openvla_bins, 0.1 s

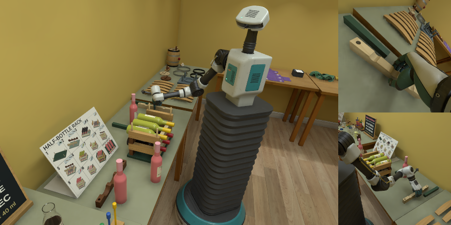R -118 -47 1869, -7 87 49, 12 -48 87, 34, tips 15 22 124, 21 71 125, 4 71 125, -13 72 122, -28 73 110. Base. Camera 902, 7 -87 -48

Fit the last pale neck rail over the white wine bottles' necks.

128 128 128 126 128 128 90 128 128 128 128 128 128 128 128 128 128 128 128 128 128 128 128 128 128
